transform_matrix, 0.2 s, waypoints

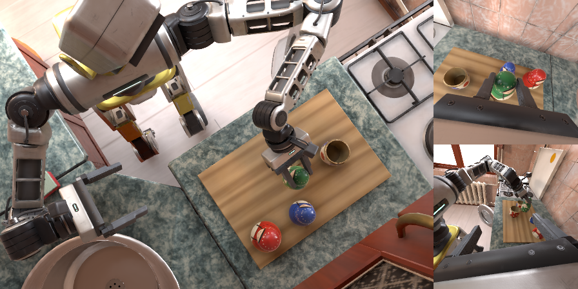R 342 -85 350, -1 93 -37, 93 14 33, 110. L 497 280 207, 74 12 -66, 17 -99 1, 44. Base. Camera 433 79 1065, -12 6 -99, 47 88 0
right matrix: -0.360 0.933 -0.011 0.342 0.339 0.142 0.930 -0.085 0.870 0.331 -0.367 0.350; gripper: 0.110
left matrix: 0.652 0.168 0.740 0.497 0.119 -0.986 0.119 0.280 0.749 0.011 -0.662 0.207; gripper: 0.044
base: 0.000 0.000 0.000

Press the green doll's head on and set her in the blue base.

right matrix: -0.360 0.933 -0.011 0.342 0.339 0.142 0.930 -0.085 0.869 0.331 -0.367 0.350
left matrix: 0.643 0.228 0.731 0.496 0.159 -0.974 0.164 0.330 0.749 0.011 -0.662 0.211; gripper: 0.034
